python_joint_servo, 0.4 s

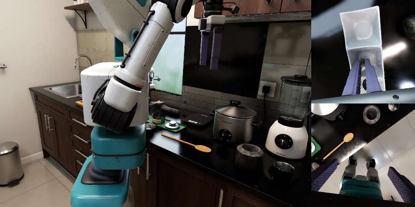R joints 154 -5 -119 59 -21 103 -126, 372 29 432, 0 0 -100, 0 -100 0, 128. L joints 71 99 -90 43 -74 80 -30, 168 810 35, 0 0 -100, 45 -89 0, 11. Torso joints 391. Base. Camera 125 -754 511, 6 96 -29, 100 -6 2
right.servo_j([2.683, -0.079, -2.082, 1.031, -0.368, 1.792, -2.204])
right.gripper.move(0.128)
left.servo_j([1.241, 1.720, -1.573, 0.747, -1.297, 1.389, -0.529])
left.gripper.move(0.011)
torso.move(0.391)
base.move(0.000, 0.000, 0.000)

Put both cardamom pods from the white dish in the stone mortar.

right.servo_j([2.681, -0.083, -2.082, 1.025, -0.368, 1.795, -2.204])
left.servo_j([1.235, 1.720, -1.579, 0.776, -1.293, 1.373, -0.502])
left.gripper.move(0.003)
